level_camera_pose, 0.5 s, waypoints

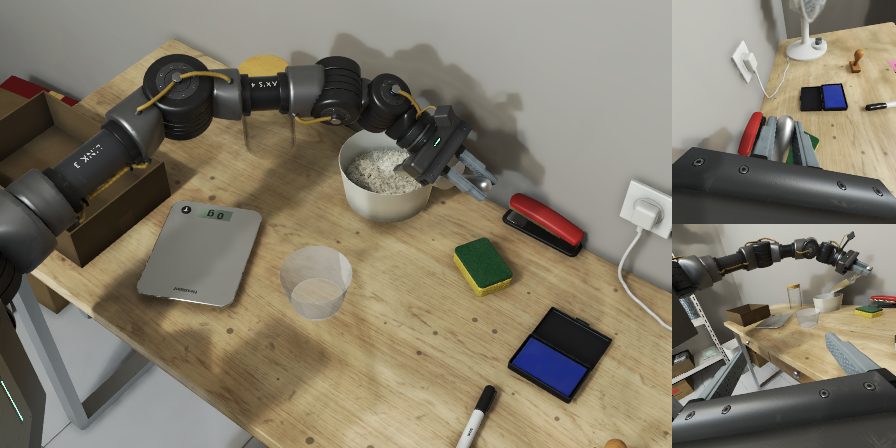R -71 1074 485, -20 7 98, 98 -4 20, 110. L 218 1027 991, 77 53 -35, -59 38 -72, 22. Camera 2080, -1 75 67, 100 1 0
R482768371480507598598496520110 L555757498577553465441538428022

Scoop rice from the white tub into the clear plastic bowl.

L542749508575526439434527430000
